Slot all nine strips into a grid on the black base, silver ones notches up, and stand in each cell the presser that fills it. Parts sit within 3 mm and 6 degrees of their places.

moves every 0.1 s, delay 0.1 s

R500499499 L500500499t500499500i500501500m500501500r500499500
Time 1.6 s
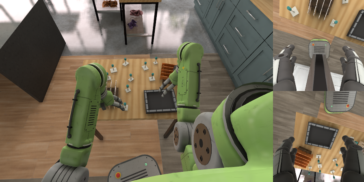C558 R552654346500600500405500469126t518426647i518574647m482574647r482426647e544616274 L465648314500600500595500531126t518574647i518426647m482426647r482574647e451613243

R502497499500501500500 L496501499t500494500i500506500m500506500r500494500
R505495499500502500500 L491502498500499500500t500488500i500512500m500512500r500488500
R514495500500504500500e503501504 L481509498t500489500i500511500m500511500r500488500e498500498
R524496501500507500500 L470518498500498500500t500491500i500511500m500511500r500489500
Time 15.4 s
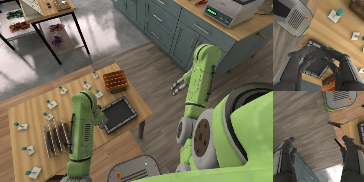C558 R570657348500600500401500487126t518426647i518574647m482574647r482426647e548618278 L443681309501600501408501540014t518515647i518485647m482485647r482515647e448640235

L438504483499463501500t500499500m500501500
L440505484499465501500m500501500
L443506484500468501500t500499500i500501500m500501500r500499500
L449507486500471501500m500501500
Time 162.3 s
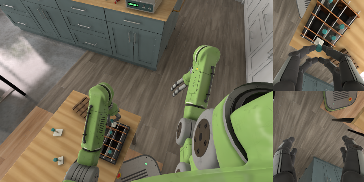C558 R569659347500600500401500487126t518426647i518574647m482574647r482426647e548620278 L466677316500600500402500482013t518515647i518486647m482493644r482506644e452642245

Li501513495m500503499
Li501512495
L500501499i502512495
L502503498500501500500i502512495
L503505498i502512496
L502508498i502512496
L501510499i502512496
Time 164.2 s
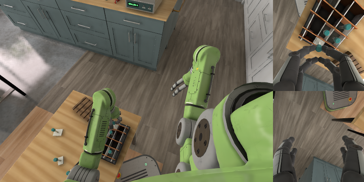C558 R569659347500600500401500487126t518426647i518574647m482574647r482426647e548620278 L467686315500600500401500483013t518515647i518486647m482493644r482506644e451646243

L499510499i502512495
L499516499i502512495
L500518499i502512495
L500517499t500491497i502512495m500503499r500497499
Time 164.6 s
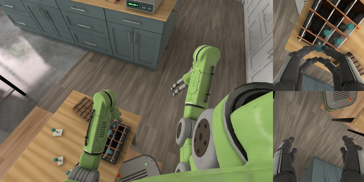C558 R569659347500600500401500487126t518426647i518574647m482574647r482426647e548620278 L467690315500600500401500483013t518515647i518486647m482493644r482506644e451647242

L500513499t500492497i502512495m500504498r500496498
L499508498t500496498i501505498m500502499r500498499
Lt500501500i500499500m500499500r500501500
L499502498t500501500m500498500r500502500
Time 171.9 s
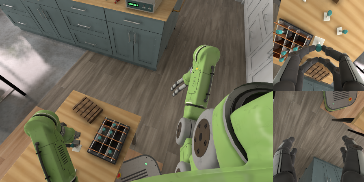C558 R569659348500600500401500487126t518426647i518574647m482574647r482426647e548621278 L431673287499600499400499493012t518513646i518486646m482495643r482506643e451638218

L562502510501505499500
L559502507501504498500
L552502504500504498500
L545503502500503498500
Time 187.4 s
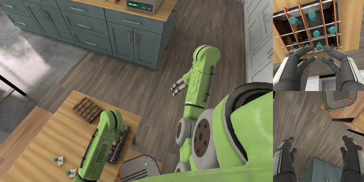C558 R569659348500600500401500487126t518426647i518574647m482574647r482426647e548621278 L472689294500600500559500581024t518520646i518480646m482482646r482518646e446639223

L446486500m500498501r500502501
L437490500
L435492500
L434494500m500499500
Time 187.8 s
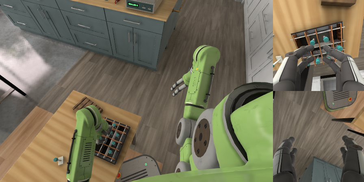C558 R569659348500600500401500487126t518426647i518574647m482574647r482426647e548621278 L445683295501600500558499581024t518520646i518480646m482480646r482520647e448637220

L434495500
L434496501
L434496501
L433497501
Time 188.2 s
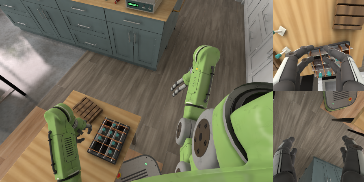C558 R569659348500600500401500487126t518426647i518574647m482574647r482426647e548621278 L422682296501600500558499581024t518520646i518480646m482480646r482520647e449635226

L433498500
L433498500
L434498501
L434498501
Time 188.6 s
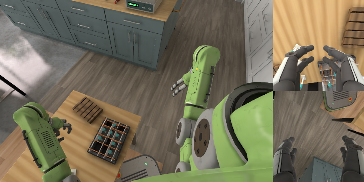C558 R569659348500600500401500487126t518426647i518574647m482574647r482426647e548621278 L395681297501600500558499581024t518520646i518480646m482480646r482520647e441633237

L434498501
L433499501
L434500501
L437501501
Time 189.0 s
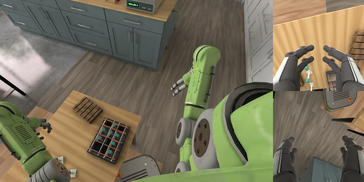C558 R570659347500600500401500487126t518426647i518574647m482574647r482426647e548621278 L365682298501600500558500581024t518520646i518480646m482480646r482520647e425629247

L441501500
L448501500
L455501500
L465502501
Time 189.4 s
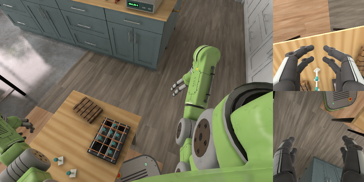C558 R570659347500600500401500487126t518426647i518574647m482574647r482426647e549621278 L345683298501600500558500581024t518520646i518480646m482480646r482520647e410623254

L474503501
L483503500
L490502500
L496501500
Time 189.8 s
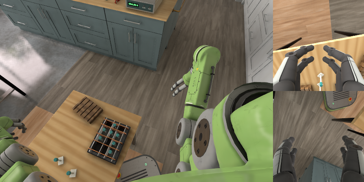C558 R570659347500600500401500487126t518426647i518574647m482574647r482426647e549621278 L339684298501600500559500581024t518520646i518480646m482480646r482520647e404621256

L499500500
hold
hold
hold
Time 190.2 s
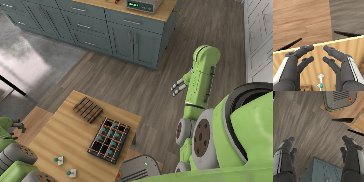C558 R570659347500600500401500487126t518426647i518574647m482574647r482426647e548621278 L338684299500600500558500581024t518520646i518480646m482480646r482520647e403621257

hold
L502499500
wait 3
B498498500
B493491502
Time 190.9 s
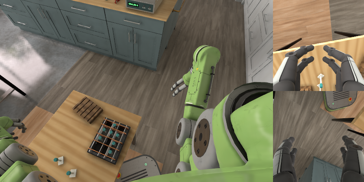C558 R570659347500600500401500487126t518426647i518574647m482574647r482426647e549621278 L339684299500600500558500581024t518520646i518480646m482480646r482520647e404621256

B485480505
B477469508
L506494498 B471460510
B465453512
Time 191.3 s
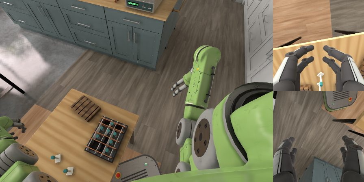C558 R571658347500600500401500487126t518426647i518574647m482574647r482426647e551621277 L340684298500600500558500581024t518520646i518480646m482480646r482520647e406621256

B462449513
B459446514
B460446514
B462448513
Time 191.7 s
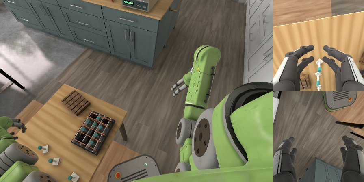C558 R570659347500600500401500487126t518426647i518574647m482574647r482426647e551621277 L339684299500600500558500581024t518520646i518480646m482480646r482520647e406621255

B465453512
B469460510
B475467509
B483477506
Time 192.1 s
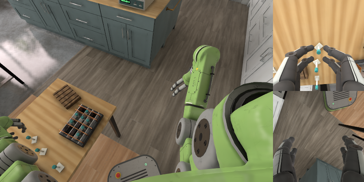C558 R569659348499600500401499487126t518426647i518574647m482574647r482426647e547621278 L338683299500600500558500581024t518520646i518480646m482480646r482520647e402621257

B491488503
hold
hold
hold
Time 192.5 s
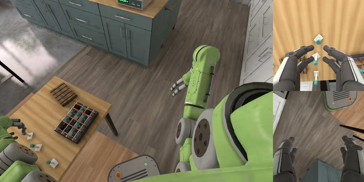C558 R569659348500600500401500487126t518426647i518574647m482574647r482426647e548621278 L338684299500600500558500581024t518520646i518480646m482480646r482520647e403621257

hold
hold
hold
hold
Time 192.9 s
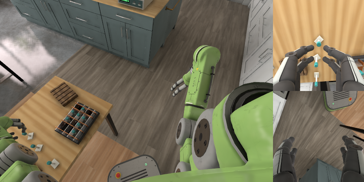C558 R570659347500600500401500487126t518426647i518574647m482574647r482426647e548621278 L339684299500600500559500581024t518520646i518480646m482480646r482520647e403621257

hold
hold
L500504499
L502507499
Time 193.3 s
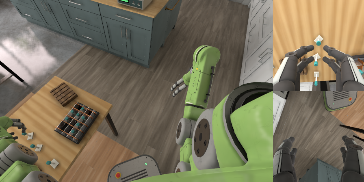C558 R570659347500600500401500487126t518426647i518574647m482574647r482426647e549621278 L339685299500600500558500581024t518520646i518480646m482480646r482520647e404621256

L503511498
L502513499
L502512499
L500507500
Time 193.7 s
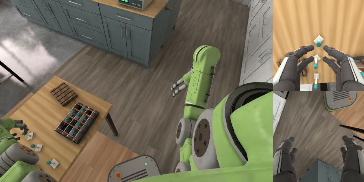C558 R570659347500600500401500487126t518426647i518574647m482574647r482426647e548621278 L339690299500600500558500581024t518520646i518480646m482480646r482520647e403622257

L501504499
hold
L501499499
hold
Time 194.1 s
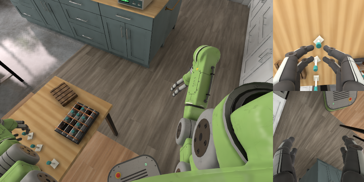C558 R570659347500600500401500487126t518426647i518574647m482574647r482426647e548621278 L339691299500600500559500581024t518520646i518480646m482480646r482520647e404623256

L501499499
L501503499
L502506499500501500500
L502509499
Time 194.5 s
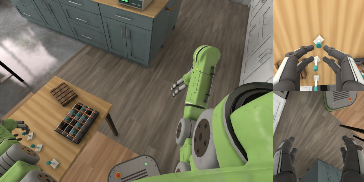C558 R570659347500600500401500487126t518426647i518574647m482574647r482426647e548621278 L339692299500600500559500581024t518520646i518480646m482480646r482520647e404623256

L501511499
L500510499
L500508499t500498500i500502500m500502500r500497500
L501505499t500495500i500505500m500505500r500495500
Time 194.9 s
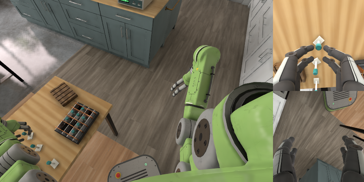C558 R570659347500600500401500487126t518426647i518574647m482574647r482426647e548621278 L339696299500600500559500581024t518520646i518480646m482480646r482520647e403624257

L501502499r500495500
Lt500496500i500505500m500505500r500495500
Lt500495500i500505500m500505500r500495500
Lt500496499i500506498m500506498r500494498
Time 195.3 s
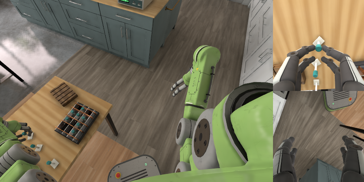C558 R570659347500600500401500487126t518426647i518574647m482574647r482426647e548621278 L339697299500600500559500581015t518515647i518484647m482485647r482514647e403624257

Lt500487494i500520490m500519491r500481491
L501499499t500479488i500532482m500528484r500472483
L501493499t500480490i500529485m500521488r500479488
L501485499t500479490i500529485m500520489r500480489
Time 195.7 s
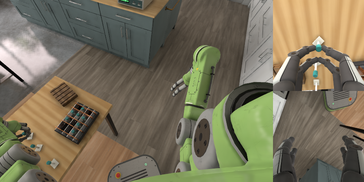C558 R570659347500600500401500487126t518426647i518574647m482574647r482426647e548621278 L339697298500600500559500581011t518513646i518486646m482495643r482505643e404624256

L500473499t500479490i500531484m500521488r500479488
L502464500i500531483r500478488
L509461503500498500500
L519466508500495500500
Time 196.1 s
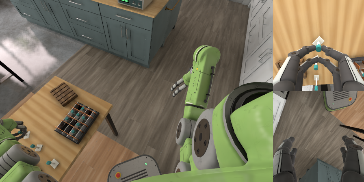C558 R570659347500600500401500487126t518426647i518574647m482574647r482426647e548621278 L340686299499600500559500581011t518513646i518486646m482495643r482505643e405622256

L535474515500490500500i500530484m500520489r500480488
L550482520500485499500
L560488524499483499500t500480490i500529485r500481489
L562491525499482499500
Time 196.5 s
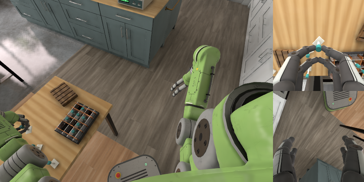C558 R570659347500600500401500487126t518426647i518574647m482574647r482426647e548621278 L355676305499600501546500589011t518513646i518486646m482494643r482505643e416624255

L562493526500482499500m500519489
L562495526500482499500t500480491m500519490
L562496525500482499500
L562497525500481499500
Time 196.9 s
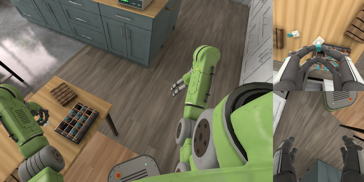C558 R570659347500600500401500487126t518426647i518574647m482574647r482426647e548621278 L380674315499600500522500597011t518513646i518486646m482494643r482505643e428628255

L562498525500481499500t500481491i500528486
L562499525500482499500i500527487m500518490r500482490
L558500524500484499500t500482491i500526487m500517491r500483491
L553501522500485499500r500484491
